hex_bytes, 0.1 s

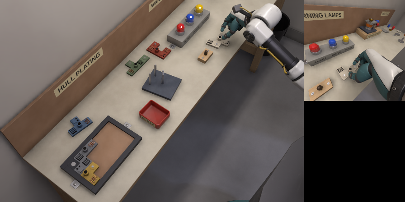R 278 897 941, -45 89 0, 0 0 100, 15, tips 15 25 124, 15 68 125, 6 44 74, -10 40 66, -21 39 60. Base. Camera 945, 0 82 57, 100 0 0

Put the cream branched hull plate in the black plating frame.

7E87FC853800800800D74800800800800800800800800800800800800800800800800800800
